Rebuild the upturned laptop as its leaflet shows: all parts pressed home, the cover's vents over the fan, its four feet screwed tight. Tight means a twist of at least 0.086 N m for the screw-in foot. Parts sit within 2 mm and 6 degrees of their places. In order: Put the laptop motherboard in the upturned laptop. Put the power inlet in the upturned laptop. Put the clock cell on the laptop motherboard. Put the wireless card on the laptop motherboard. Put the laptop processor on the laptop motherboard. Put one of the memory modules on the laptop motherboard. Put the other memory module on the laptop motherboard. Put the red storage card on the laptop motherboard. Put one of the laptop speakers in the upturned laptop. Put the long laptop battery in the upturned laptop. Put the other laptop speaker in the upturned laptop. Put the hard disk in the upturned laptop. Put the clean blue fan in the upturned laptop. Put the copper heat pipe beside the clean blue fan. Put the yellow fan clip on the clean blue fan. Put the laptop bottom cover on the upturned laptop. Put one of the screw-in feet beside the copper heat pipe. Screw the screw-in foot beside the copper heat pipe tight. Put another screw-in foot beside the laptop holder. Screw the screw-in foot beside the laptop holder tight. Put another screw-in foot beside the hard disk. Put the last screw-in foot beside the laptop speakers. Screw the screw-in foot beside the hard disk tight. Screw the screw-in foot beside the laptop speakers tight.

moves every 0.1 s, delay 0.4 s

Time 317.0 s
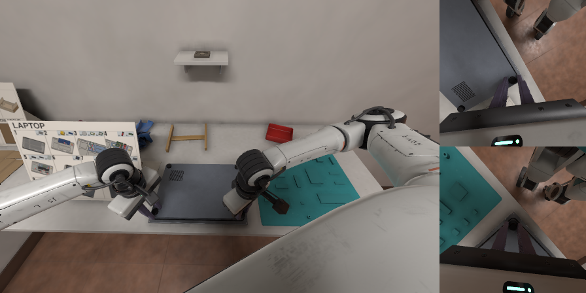C547 R518633297500600500428500430025e590557318 L445633298500600500470500405026e389556249 E476547

L501500500500492500500
R500500500500498500500 L500500500500498500500
hold
hold
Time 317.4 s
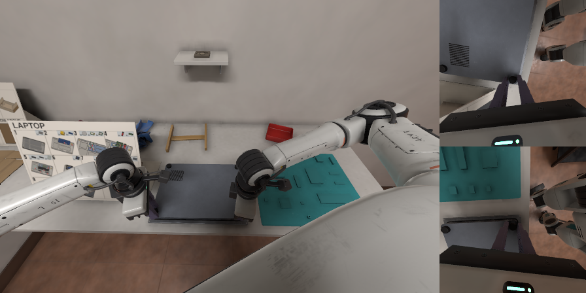C547 R518633297500600500482500402025e589554319 L445633298499600500533500405026e390559248 E476547

R500500500500501500492 L500500500500500500492
hold
hold
R500500501500500500492
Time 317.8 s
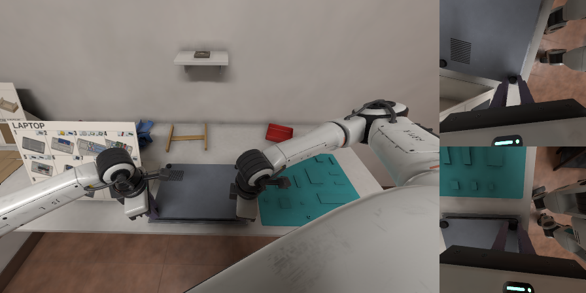C547 R518633297500600500487500401025e589553319 L445633298500600500537500407026e390560248 E476547

hold
R500500500500500500492 L500500500500500500492
hold
L500500500500500500492
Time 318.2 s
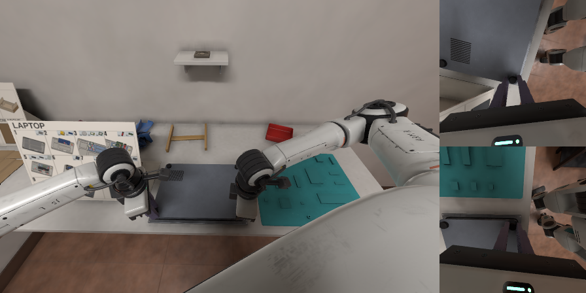C547 R518633297500600500486500401020e589553319 L445633298500600500537500407021e390560248 E476547

R500500500500513500500 L500500500500513500500
R500500500500536500500 L500500500500536500500e499491503
R500500501500551500500 L500500500500552500500
R500500501500556500500 L500500500500556500500
R500500501500557500500 L500500500500557500500
R500500501500557500500 L500500500500557500500
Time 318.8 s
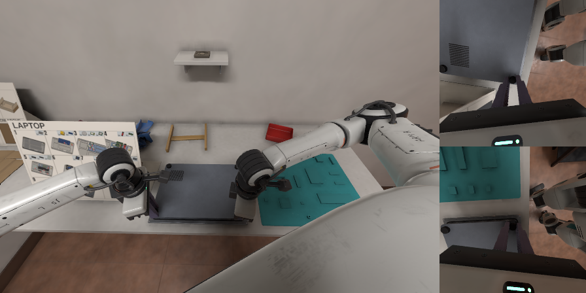C547 R518633297500600500471500404020e589554319 L445633298500600500522500402020e390560248 E476547

R500500501500557500500e500505498 L500500500500557500500
R501500501500557500500 L500500500500557500500
R501500501500557500500 L500500500500557500500e500491503
R501500501500557500500 L500500499500557500500
